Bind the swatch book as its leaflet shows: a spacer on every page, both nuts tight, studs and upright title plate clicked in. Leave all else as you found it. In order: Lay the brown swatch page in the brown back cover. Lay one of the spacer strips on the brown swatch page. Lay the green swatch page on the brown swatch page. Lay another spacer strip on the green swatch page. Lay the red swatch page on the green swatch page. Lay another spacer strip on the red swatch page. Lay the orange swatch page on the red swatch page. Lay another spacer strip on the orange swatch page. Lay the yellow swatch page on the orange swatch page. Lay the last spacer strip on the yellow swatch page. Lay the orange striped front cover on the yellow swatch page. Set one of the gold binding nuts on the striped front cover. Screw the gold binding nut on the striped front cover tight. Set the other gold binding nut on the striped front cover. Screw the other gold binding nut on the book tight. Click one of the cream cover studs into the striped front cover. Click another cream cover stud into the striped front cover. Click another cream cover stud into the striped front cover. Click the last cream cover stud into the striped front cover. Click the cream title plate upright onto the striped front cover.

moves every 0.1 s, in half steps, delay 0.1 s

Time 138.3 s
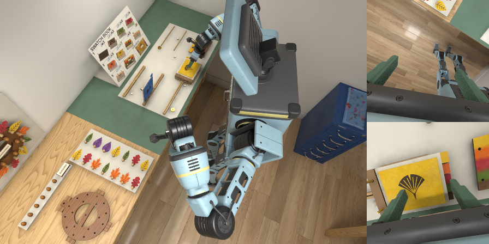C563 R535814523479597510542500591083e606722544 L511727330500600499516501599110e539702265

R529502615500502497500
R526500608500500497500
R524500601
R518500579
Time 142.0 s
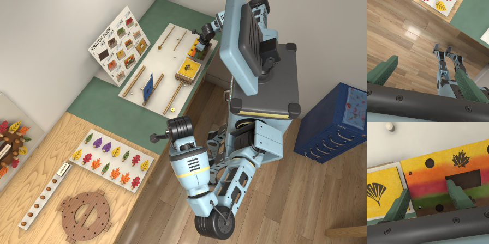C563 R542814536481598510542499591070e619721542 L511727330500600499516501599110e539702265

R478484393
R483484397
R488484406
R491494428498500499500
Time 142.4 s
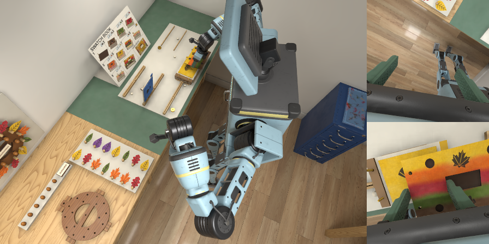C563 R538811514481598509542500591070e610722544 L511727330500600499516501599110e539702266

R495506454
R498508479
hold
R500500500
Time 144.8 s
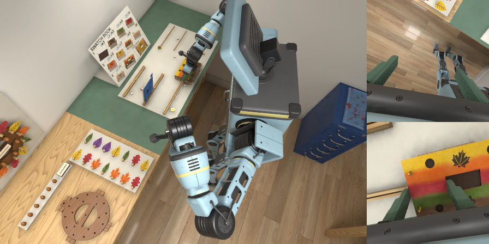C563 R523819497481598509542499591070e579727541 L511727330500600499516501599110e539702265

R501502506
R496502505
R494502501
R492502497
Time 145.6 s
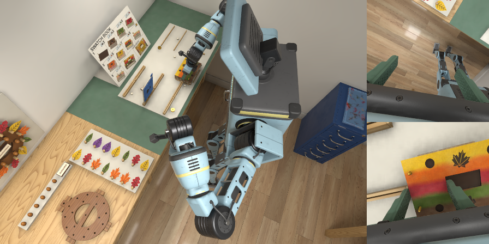C563 R523819497481598510542499591070e579727541 L511727330500600499516501599110e539702266

R501502508
R497504508
R496504502
R498504499
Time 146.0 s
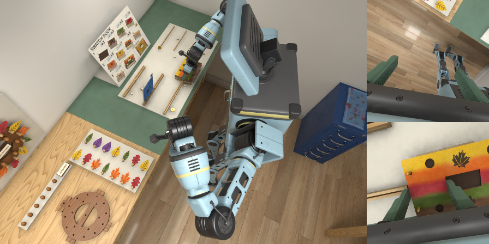C563 R524819498481598509542499591070e580727541 L511727330500600499516501599110e539702265

hold
hold
hold
R498504499499500502510
R498504499499500502509
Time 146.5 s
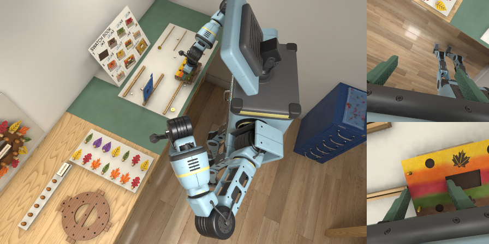C563 R524819498481598509542499591072e580727541 L511727330500600499516501599110e539702265

R500504503
hold
hold
hold
R497476508500504500462
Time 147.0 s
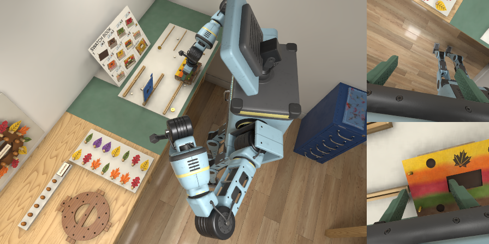C563 R523819498481598509542500591079e580727541 L511727330500600499516501599110e539702265

R487454520500510500500
R460464553503526500500e500478503
R434490591506542499500
R422508614507552500500
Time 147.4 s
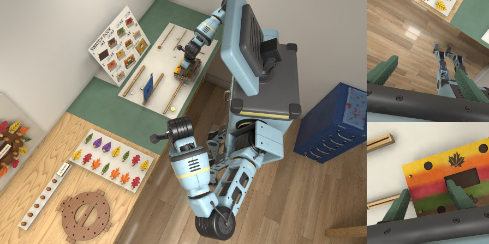C563 R516813506483598513556499583061e580723541 L511727329500600500516500599110e539702265

R422514617507554500500
R424510603506550502500
R453504562503532502500
R482500521
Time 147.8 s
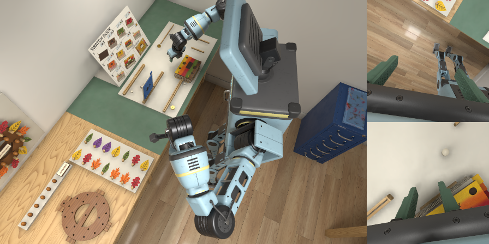C563 R502815526488597521579497561041e573724540 L511727330500600499516501599110e539702266

R498500503502502501500
hold
hold
R514496481498488499540
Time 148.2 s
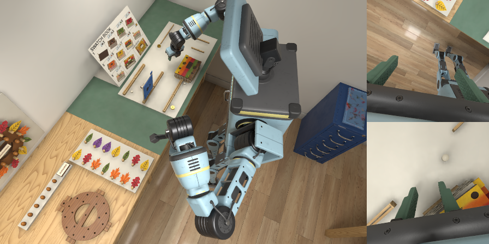C563 R501815527488597521581497559041e572725539 L511727330500600499516501599110e539702265

R533492460497476498500
R552488441497466498500
R561486429496458499500
R562484424496456499500
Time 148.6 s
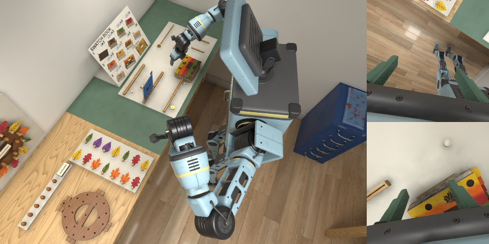C563 R509813518485597517568497574081e577724541 L511727330500600499516501599110e539702265

R559486429497458500500
R547490441498464499500
R535494457498474499500
R518498479498486499500
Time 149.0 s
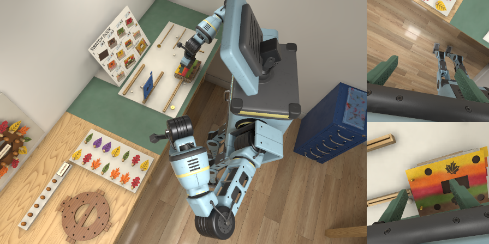C563 R521810504482598511544499590081e585723543 L511727330500600499516501599110e539702265

hold
R501502498
hold
hold
R500510500499502502500
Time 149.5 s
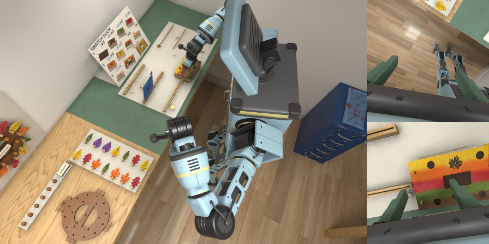C563 R522810502482598509540499591081e586724543 L511727330500600499516501599110e539702265

R501522498
R503528500497502500500
R502528501497504500500
R501528498
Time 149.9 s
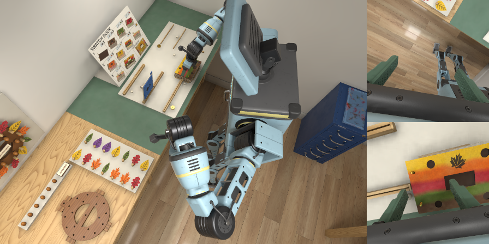C563 R523815502481598508542500591081e585725542 L511727330500600499516501599110e539702265

R501524498500502500500
R501514498
hold
R500500500
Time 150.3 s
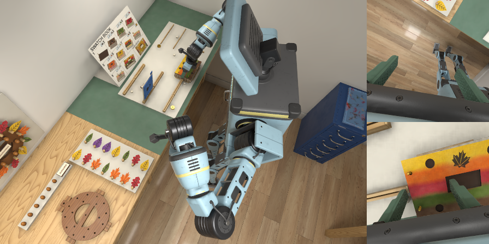C563 R523819502481598508543501590081e583726542 L511727330500600499516501599110e539702265

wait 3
R500500500500500500460
R500500500500500500460
R500500500500500500460
R500500500500500500490
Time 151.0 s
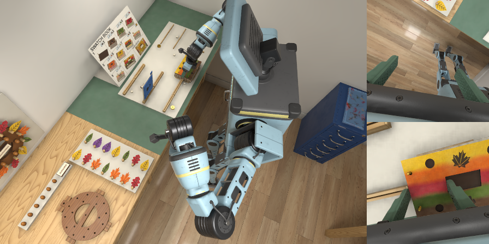C563 R523819502481598508543501590070e583726542 L511727330500600499516501599110e539702265

R498500499500500500490
R496500499500500500490e493494500
R497500498
R501502496
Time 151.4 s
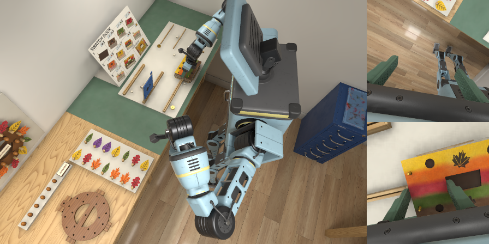C563 R523819502481598509543500590070e583726542 L511727330500600499516501599110e539702265

R505502496
R507502500
R503502502
R499502504
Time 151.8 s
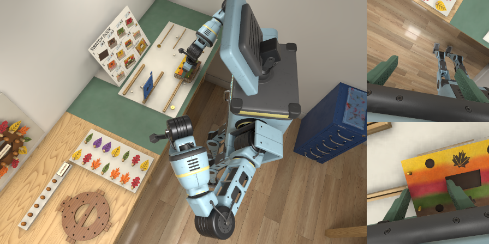C563 R523819502481598509543501590070e583726542 L511727330500600499516501599110e539702265

R495502504
R493502500
R495502496
R503502492
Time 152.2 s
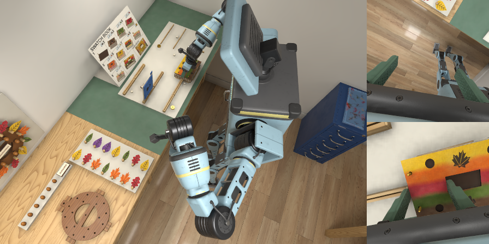C563 R523819502481598509543500590070e582726542 L511727330500600499516501599110e539702265

R506502495
R507502500
R505502504
R500502507
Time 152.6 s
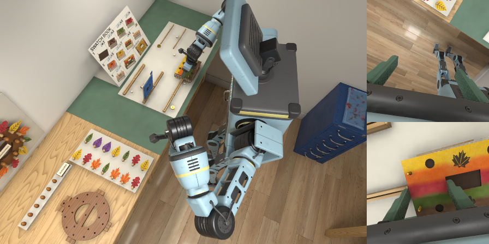C563 R523819502481598509543500590070e582726542 L511727330500600499516501599110e539702265

R498502506
R499502502
R498502499499502502500
hold
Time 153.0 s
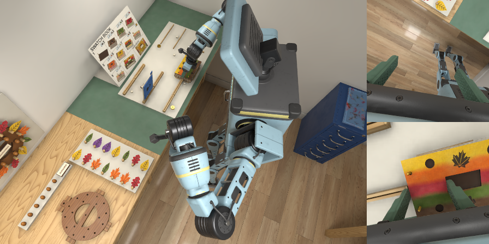C563 R523819502481598509543500590070e582726542 L511727330500600499516501599110e539702265

hold
R501502498497500500510
R501502498497500500509
hold
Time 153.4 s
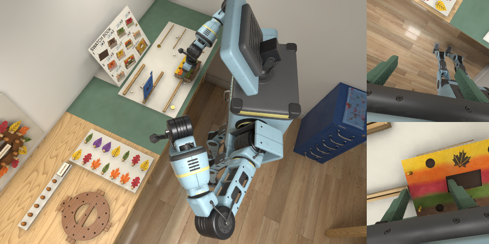C563 R523819502481598508543500590080e582726542 L511727330500600499516501599110e539702265

hold
hold
hold
R497476508500504500500
R493452512
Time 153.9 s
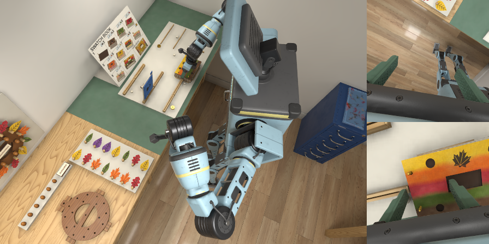C563 R523819502482598508543501590079e583726542 L511727330500600499516501599110e539702265

R496460509
R500488503500502500500
R500500500
hold
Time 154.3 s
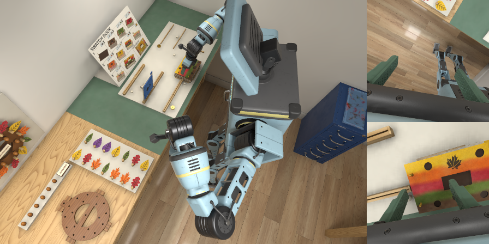C563 R522812503481598509545501589079e586724543 L511727330500600499516501599110e539702265

R495500506502502501461
R469502541502514501500
R440506580504528501500
R424510601506536502500
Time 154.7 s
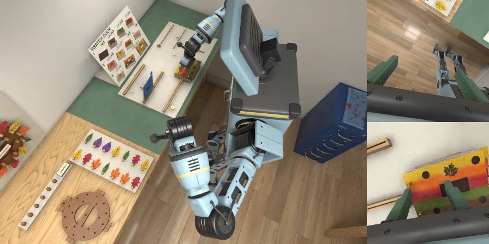C563 R518813509482598511552500585055e585724543 L511727330500600499516501599110e539702265

R422510604506536502500e457498490
R424508603506536502500e451500485
R424508603506536505500e448504483
R423508605508536506500
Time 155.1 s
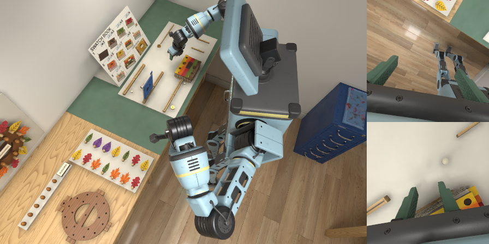C563 R501815532484597520573498568040e576724540 L511727330500600499516501599110e539702265

R426512602508536506500
R426506597508534506500
R434508591508530506500
R443508575506526505500
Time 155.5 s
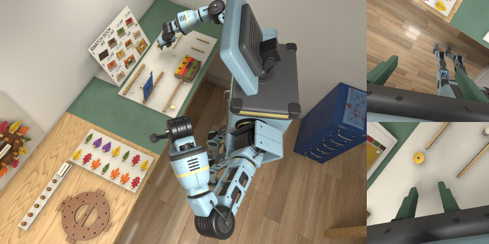C563 R485816553487595528588498547040e563728535 L511727330500600499516501599110e539702265

R458506556505520504500
R476502532503512502500
hold
R500500503502500501500
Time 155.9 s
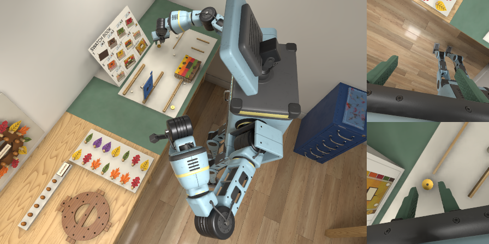C563 R477817563488594532594500535040e552733527 L511727330500600499516501599110e539702265

hold
R500502500
R496516502
R494532505
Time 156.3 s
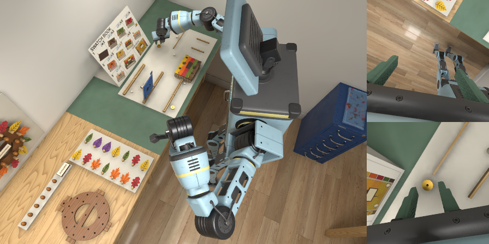C563 R477818563488594532593500536040e552733527 L511727330500600499516501599110e539702265

R496538505500498500500
R496532505
R498526503
R498522499
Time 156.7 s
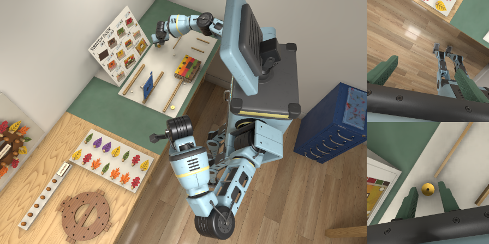C563 R477825564488594532593500537040e549739523 L511727330500600499516501599110e539702265

R500512500
hold
hold
R502500501500500500460
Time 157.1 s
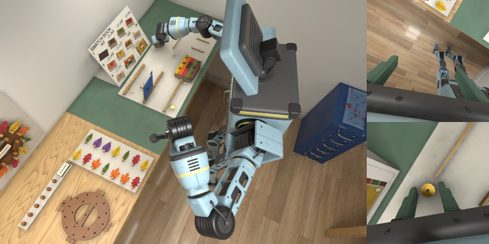C563 R476827564488594532593500537040e548741521 L511727330500600499516501599110e539702265

hold
R500500500
hold
hold
hold
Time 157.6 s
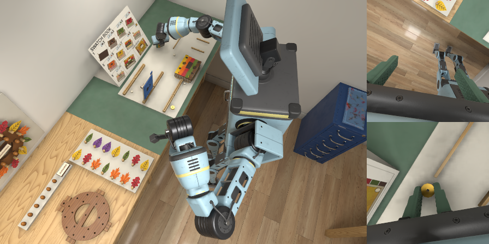C563 R477827564488594532593500537024e548741521 L511727330500600499516501599110e539702265

R505474494500496500500
R513450482498488499500e535446547
R529454465497476498500
R545476444494464495500
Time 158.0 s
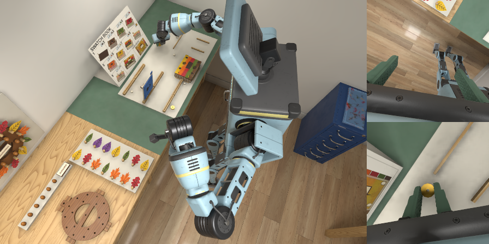C563 R478820562486594531591500542024e551736526 L511727330500600499516501599110e539702265

R555486431495456494500
R563484420493446492500
R572486409492438494500
R578486401492432494500
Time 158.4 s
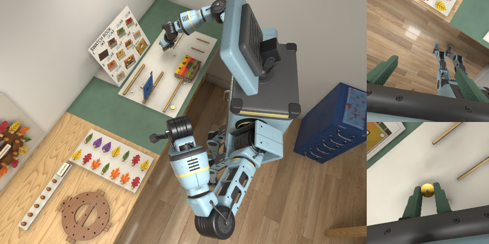C563 R491817546481596521570498571024e567727536 L511727330500600499516501599110e539702265

R579486399492430497500
R580486397496430499500
R580486397496430502500
R579484399496430505500
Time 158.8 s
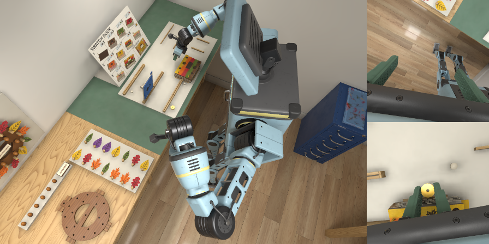C563 R508814525475597507526500597024e584724542 L511727330500600499516501599110e539702265

R580484397498430506500
R579484399498432509500
R573488407498436509500
R557500428500450507500
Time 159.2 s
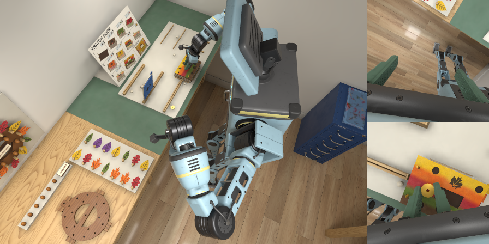C563 R525810503470595492476501597024e598723544 L511727330500600499516501599110e539702265

R539510452499468504500
R518510476498484503500
hold
hold
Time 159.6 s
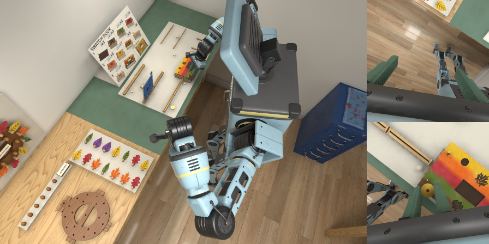C563 R532812494469594485456500590024e603723544 L511727330500600499516501599110e539702265

hold
hold
R486502495501500498500
R474504491
R477508490
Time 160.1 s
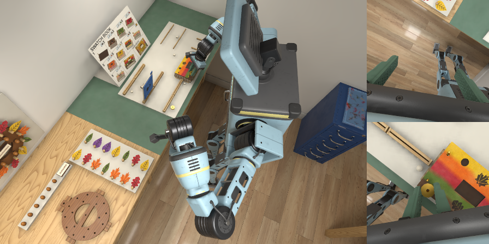C563 R531812494469594485456500590024e601723544 L511727330500600499516501599110e539702265

R488512496e476500499
R497512498
R498510499
R500510500
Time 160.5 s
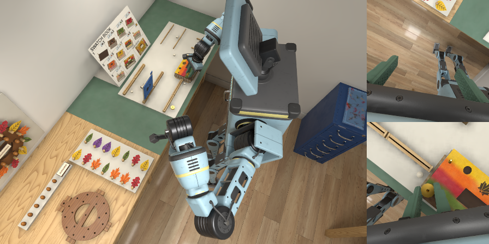C563 R527814493469594485456500590024e596724544 L511727330500600499516501599110e539702266

R502512501
R502512501
R500510500
hold
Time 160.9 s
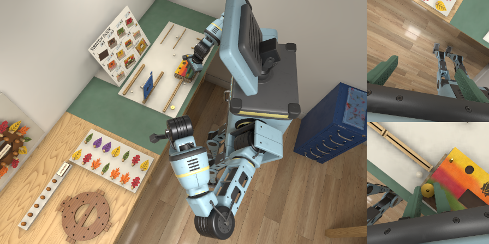C563 R528817493469594485456500590024e594725544 L511727330500600499516501599110e539702265

hold
hold
R500502500500500500510
hold
hold
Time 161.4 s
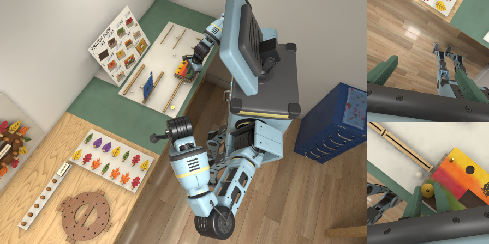C563 R528817493469594485456500590026e594725544 L511727330500600499516501599110e539702265

R500500500
R500500500506502489500
R502502501515502471500
R500502500520500460500
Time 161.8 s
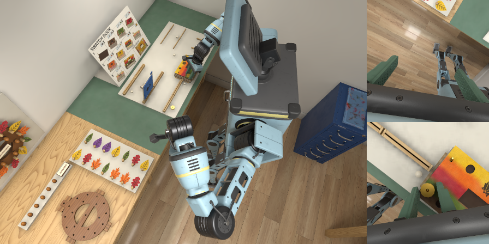C563 R528817493472595487457500590034e593725544 L511727330500600499516501599110e539702266

R502500501520498457500
R502498501514500468500
hold
R500500500502500497500
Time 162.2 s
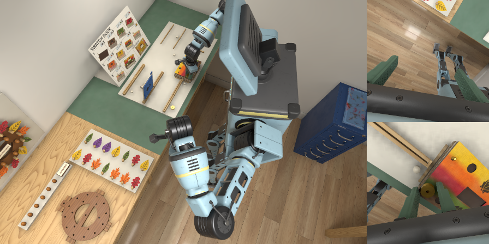C563 R528817493499600499457500590034e577725541 L510727330500600499516501599110e539702266

hold
R500500500
R500500500499500502467
R500502500
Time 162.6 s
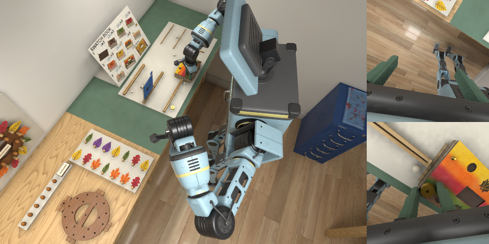C563 R528817493501600501457500590034e576725540 L511727330500600499516501599110e539702266

R500502500499514502500
R500502500500538500500
R500502500500568500500
R500502500500594500500e501504498
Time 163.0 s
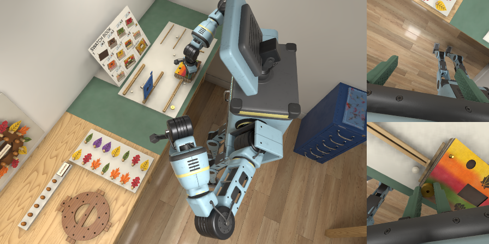C563 R528817493500600500468500595024e576725540 L511727330500600499516501599110e539702265

R500502500500610500500
R500502500500614500500
R500502500500614500500
R500502500500616500500e503508500
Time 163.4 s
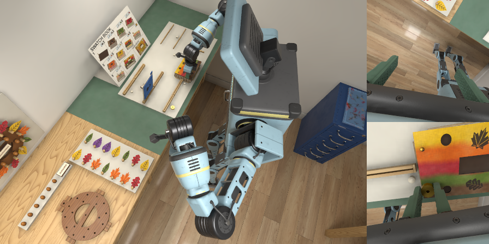C563 R528817493500600500542500591024e577726540 L511727330500600499516501599110e539702265

R500502500500616500500
R500502500500616500500
R500502500500616500500e500504500
R500502500500616500500
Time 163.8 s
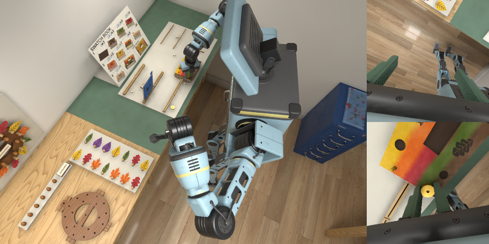C563 R528817493500600500596500527024e579728541 L511727330500600499516501599110e539702265

R500502500500616500500
R500502500500614500500
R500502500500614500500
R500502500500616500500e501504498
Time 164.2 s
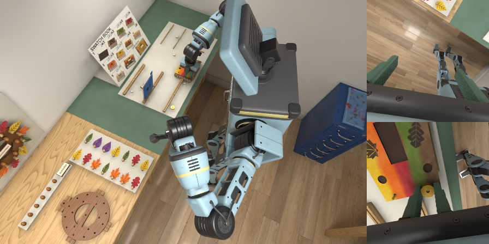C563 R528817493500600500584500446024e579729541 L511727330500600499516501599110e539702265

R500502500500616500500
R500502500500616500500
R499502502500616500500
R499502502500614500500e502504501
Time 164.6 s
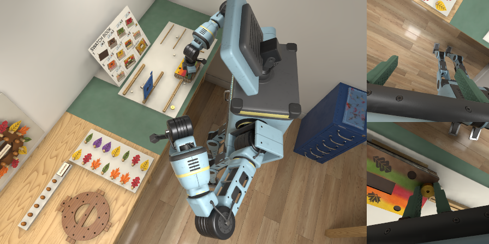C563 R528817493500600500514500401024e580731541 L511727330500600499516501599110e539702265

R499502502500616500500
R499502502500616500500
R499502502500614500500
R499502502500614500500e503502500
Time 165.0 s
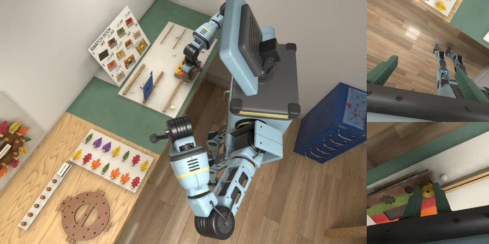C563 R528817493500600500435500424024e581732541 L511727330500600499516501599110e539702266

R499502502500616500500
R499502502500616500500
R499502502500606500500
R499502502500584500500
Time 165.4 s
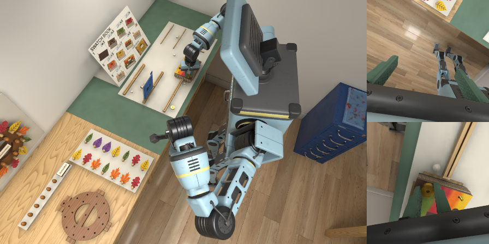C563 R528817493500600500400500499024e582733541 L511727330500600499516501599110e539702265

R499502502500554500500
R499502502500524500500
hold
hold
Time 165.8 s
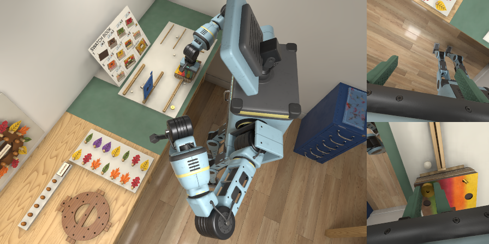C563 R528817493500600500409500541024e582734540 L511727330500600499516501599110e539702265

R499502502500500500510
R499502502500500500509
hold
hold
